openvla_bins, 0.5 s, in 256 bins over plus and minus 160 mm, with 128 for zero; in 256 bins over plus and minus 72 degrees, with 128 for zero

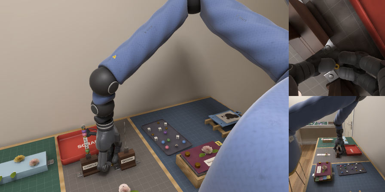R -134 266 810, 2 89 46, 24 -45 86, 4, tips 0 -14 159, 15 12 160, -15 13 160. Camera 609, -1 -89 -46

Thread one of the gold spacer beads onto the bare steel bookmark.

128 128 128 128 128 128 0 128 128 126 128 127 127 128 128 127
